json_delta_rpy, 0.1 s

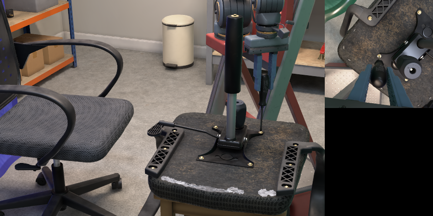R 251 478 798, 0 1 -100, 99 -11 0, 33. Camera 1140 1846 1443, -34 -85 -41, -93 38 -2

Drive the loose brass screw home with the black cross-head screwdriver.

{"arm": {"position": {"x": -0.2, "y": -0.4, "z": 3.0}, "rotation": {"roll": 0.0, "pitch": 0.0, "yaw": 1.0}, "grip": 0.18}}
